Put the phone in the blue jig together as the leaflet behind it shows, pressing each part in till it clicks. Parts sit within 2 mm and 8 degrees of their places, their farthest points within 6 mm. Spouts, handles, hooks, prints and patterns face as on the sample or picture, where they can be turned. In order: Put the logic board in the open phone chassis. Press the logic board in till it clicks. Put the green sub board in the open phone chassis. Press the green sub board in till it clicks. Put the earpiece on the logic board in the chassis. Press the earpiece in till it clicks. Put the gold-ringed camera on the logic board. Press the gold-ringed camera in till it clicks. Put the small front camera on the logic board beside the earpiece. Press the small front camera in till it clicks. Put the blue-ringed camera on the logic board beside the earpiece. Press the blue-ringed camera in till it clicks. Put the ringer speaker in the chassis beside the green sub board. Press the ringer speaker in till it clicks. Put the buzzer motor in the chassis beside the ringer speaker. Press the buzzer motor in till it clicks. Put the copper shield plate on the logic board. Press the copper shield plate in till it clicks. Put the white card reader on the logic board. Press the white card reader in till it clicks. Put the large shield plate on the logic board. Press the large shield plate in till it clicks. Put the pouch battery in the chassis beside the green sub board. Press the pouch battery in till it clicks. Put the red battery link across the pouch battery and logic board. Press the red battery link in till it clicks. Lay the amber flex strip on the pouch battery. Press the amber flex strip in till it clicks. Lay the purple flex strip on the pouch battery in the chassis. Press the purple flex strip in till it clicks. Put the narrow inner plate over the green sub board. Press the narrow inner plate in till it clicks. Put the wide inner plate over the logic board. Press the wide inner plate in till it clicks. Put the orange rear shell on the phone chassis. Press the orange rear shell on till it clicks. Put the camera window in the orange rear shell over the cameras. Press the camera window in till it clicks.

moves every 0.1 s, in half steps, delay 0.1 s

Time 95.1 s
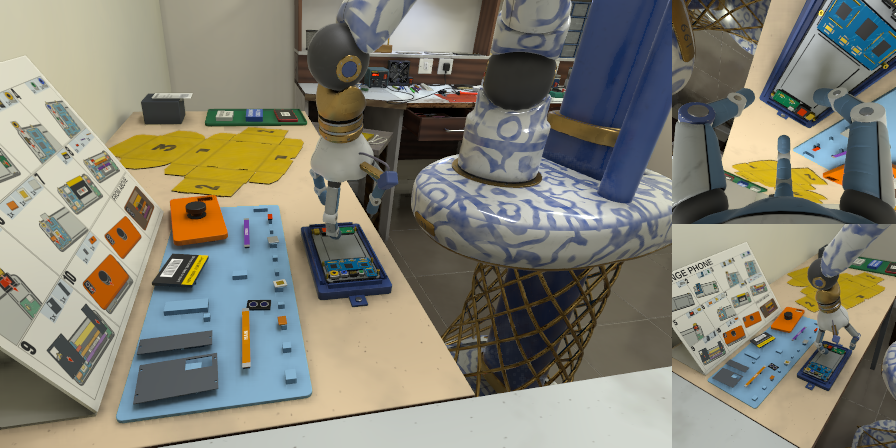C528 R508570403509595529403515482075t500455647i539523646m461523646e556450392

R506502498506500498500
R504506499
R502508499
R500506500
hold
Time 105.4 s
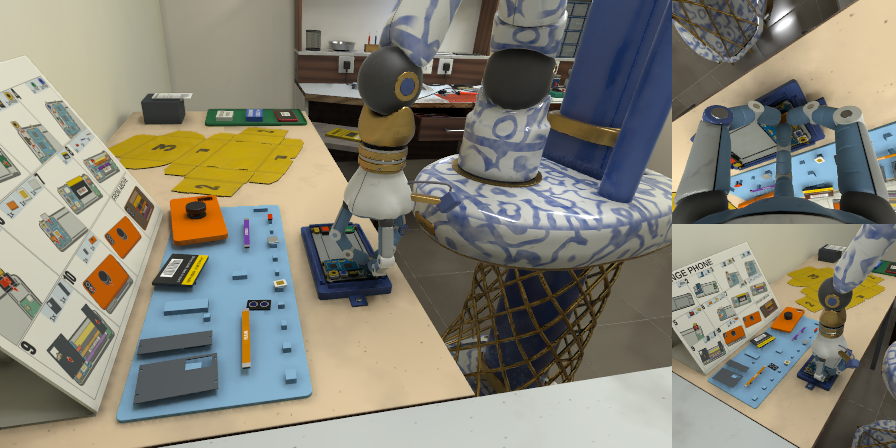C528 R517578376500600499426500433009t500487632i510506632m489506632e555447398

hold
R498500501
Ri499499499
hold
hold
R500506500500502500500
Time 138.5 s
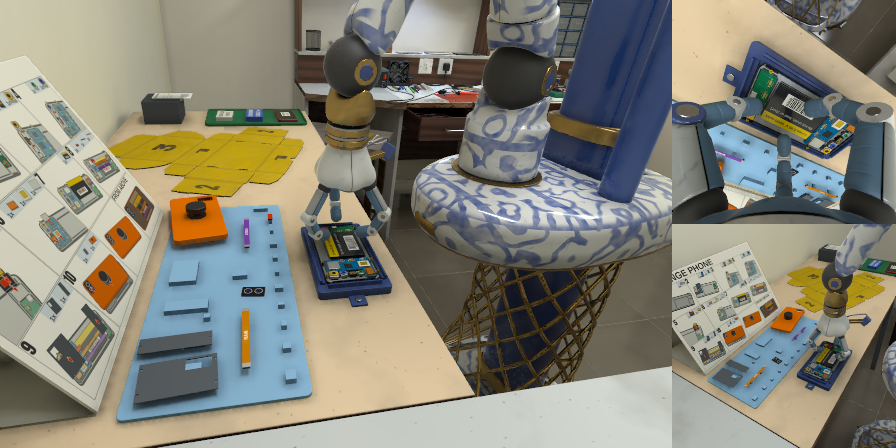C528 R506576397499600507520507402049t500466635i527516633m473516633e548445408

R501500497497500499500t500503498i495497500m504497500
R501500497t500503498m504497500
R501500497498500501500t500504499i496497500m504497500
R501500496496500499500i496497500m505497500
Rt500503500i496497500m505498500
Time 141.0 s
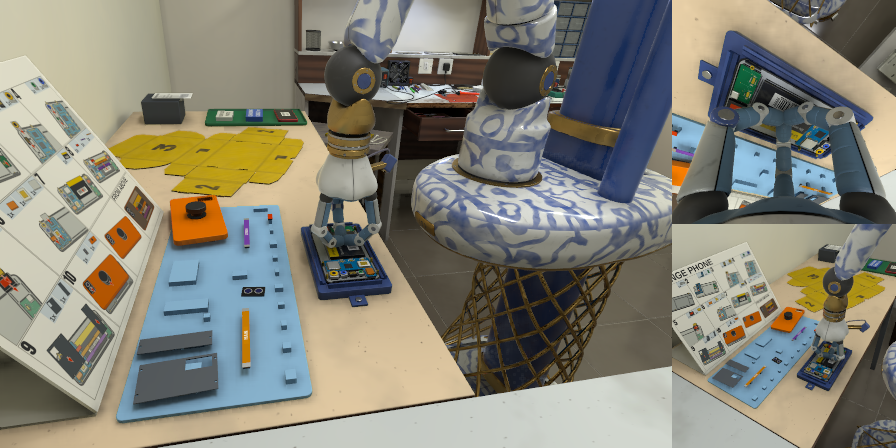C528 R507580394500600500520500402000t500492633i507503634m494503634e544446409

R500516500
R501520502
R501524502
R501526502t500507495i487495492m512494492
R500528500t500512492i481491486m518490486
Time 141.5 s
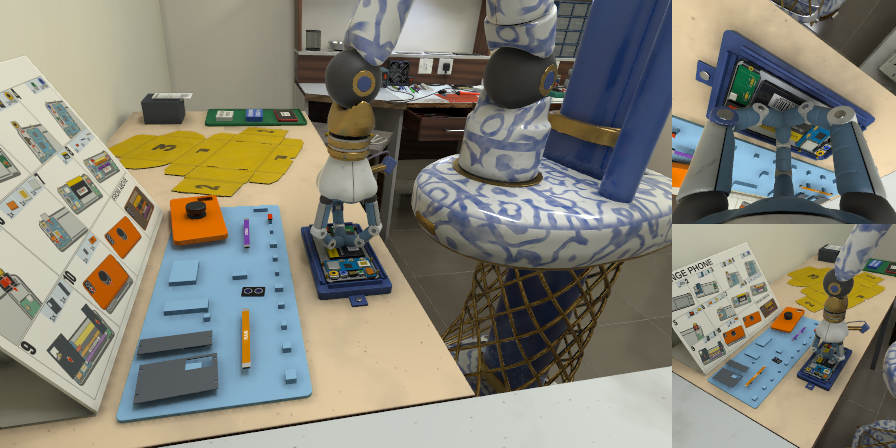C528 R507580394499600499520499402000t500492632i507502632m494503632e544447409

R501528502t500514491i479490483m521489483
Rm520489484
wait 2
R501506502
R501488502t500513492i480490485
R501478502t500508494i486493489m514492489
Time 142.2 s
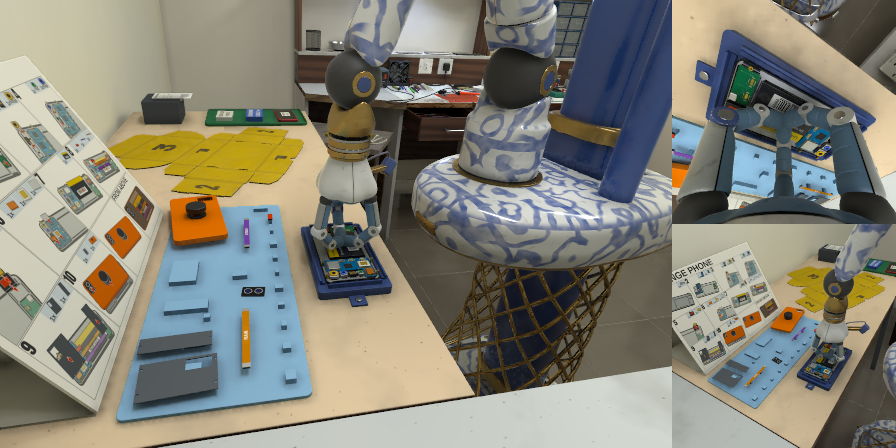C528 R507581394499600499520499402000t500494631i506503631m495503632e544447409

R497474503500496500500t500499498i498499496m502499496
R477482514500480500500t500493501i506504500m494504500
R457490529500460500500t500493501i507505500m493505500
R430494550500436500500
R412498564500418500500i503502501
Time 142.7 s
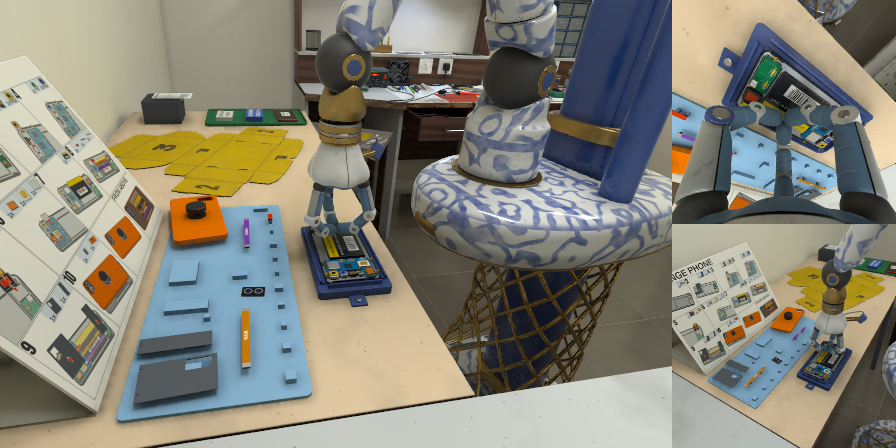C528 R503576397500600499534500406007t500488632i510505632m491505632e544445413

R401502570500408500500e439524545
R403506569500410500500e441528544
R420510558501426502500
R442514542501444502500
R469516523501470502500
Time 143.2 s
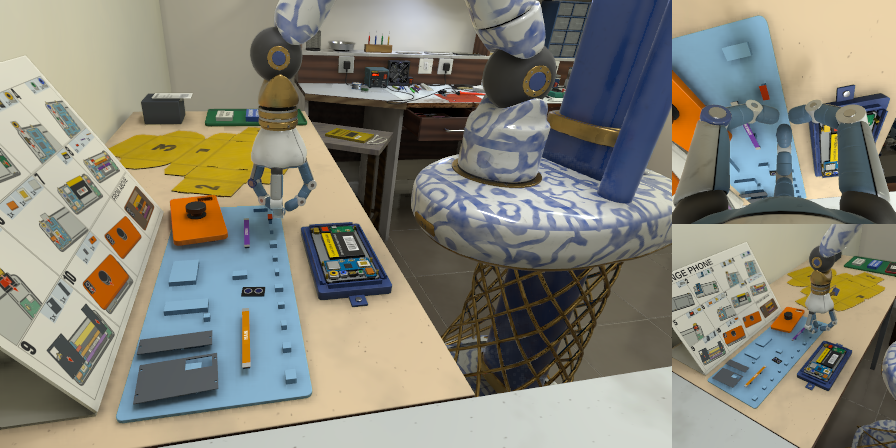C528 R479577414501600500589499454013t500485633i513507633m488508633e529451425

R490516508501490502500
hold
hold
hold
hold
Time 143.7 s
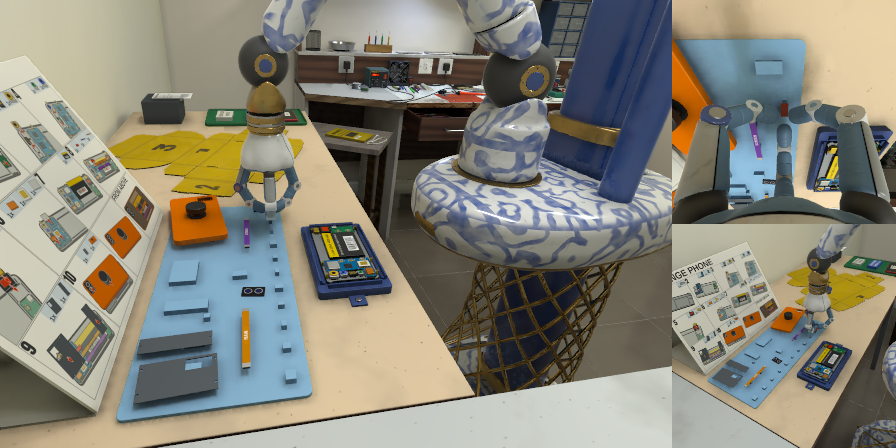C528 R475580417500600500594500467013t500485633i513507633m488508633e526454427

hold
R502502499
R502506499499504503500
R502508499499504504500
R502508499
R500508500
R500508500
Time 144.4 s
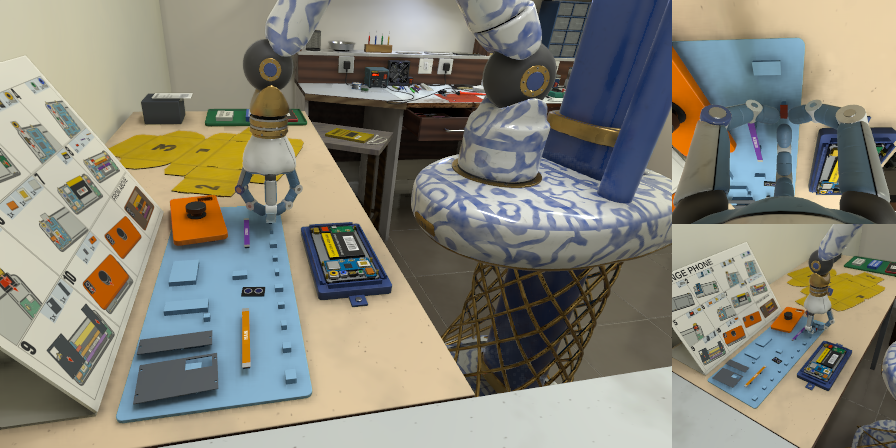C528 R476581417498600500594502465013t500485633i513507633m488508633e526454427

R500506500
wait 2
R500500500
hold
Rt500505500i496498500m504497500
hold
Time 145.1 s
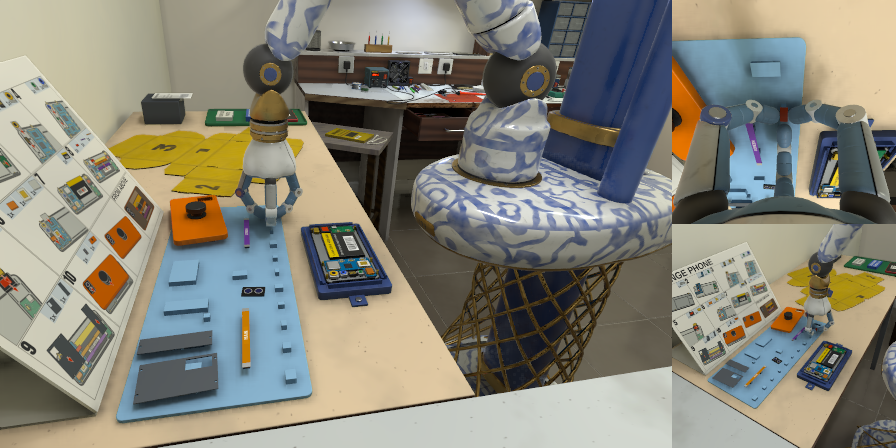C528 R476582417498600500594502465013t500486633i513507633m488507633e525455427

Rt500505500i495498500m504497500
Rt500499500i499500500m505497500
Rt500500499i499499499m501500499
Rt500502498i497497497m503499497
hold
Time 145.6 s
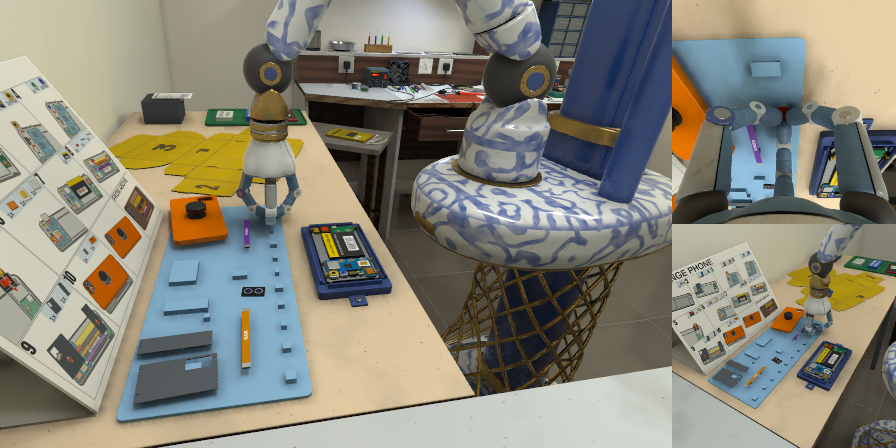C528 R476582417498600500594502465004t500489632i509506633m493504632e525455427

hold
R502494499m501499499
R501486497i498499499
R504484494
R508486491
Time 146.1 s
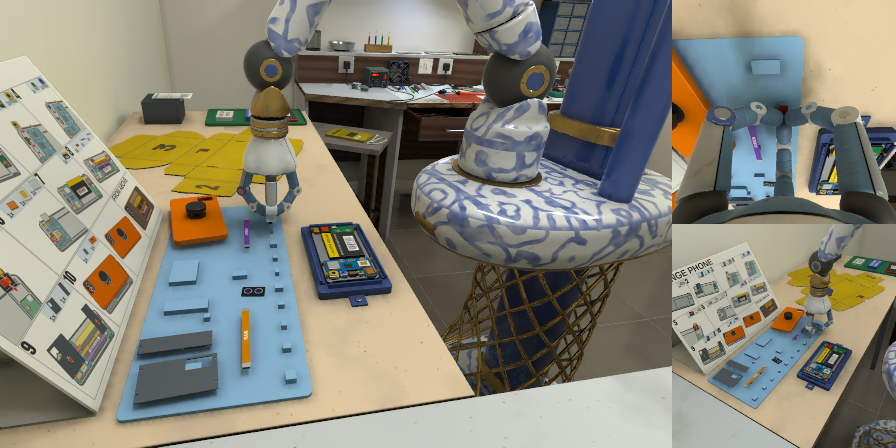C528 R476580416498600500594502465003t500490632i508505632m493504631e526454427

R514492485
R525496475
R546494454499500498500
R562488432
R574486417
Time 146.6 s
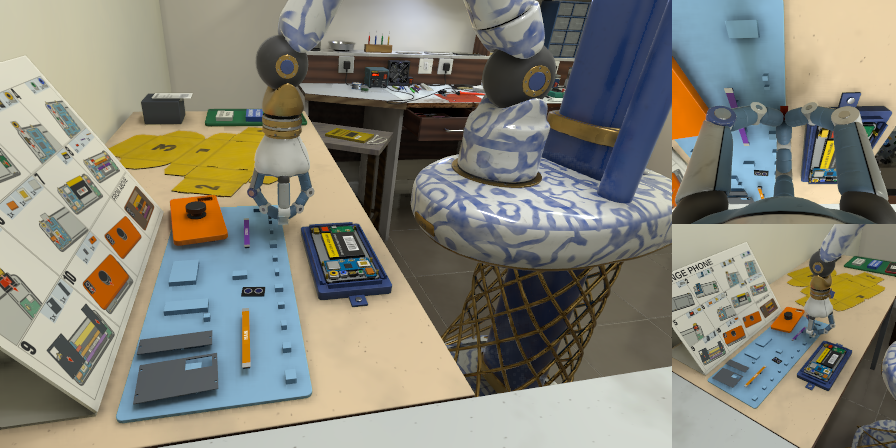C528 R483578408498600500594501465003t500490632i508506632m493504631e530451424

R581488413499500498500
R580492415
R572496424
R556500440499500498500
R541504457
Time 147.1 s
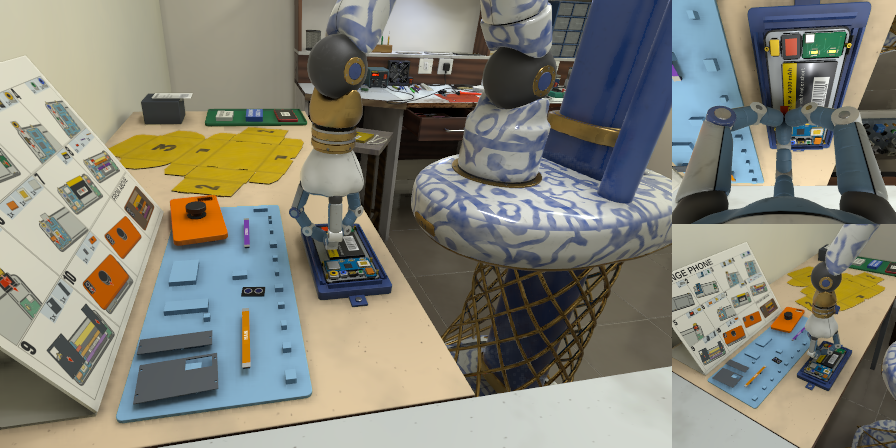C528 R503576387499600500594501465003t500490632i508506632m493504631e541447414

R522510476e504504480
R508514491499500498500
R500510500
hold
hold
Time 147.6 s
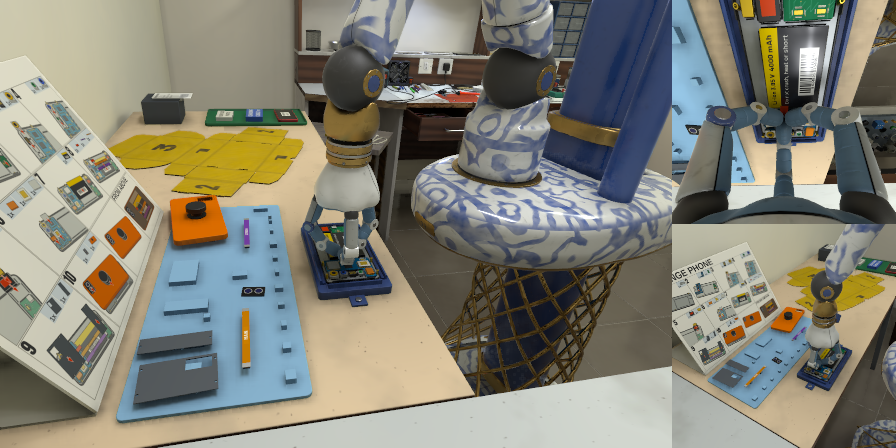C528 R507579382500600499594500465003t500490632i508506632m493504631e542448410

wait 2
R498504501500498500500
R498508501501494497500
R498510501
Rt500501500i499498499
R500502500i500499500
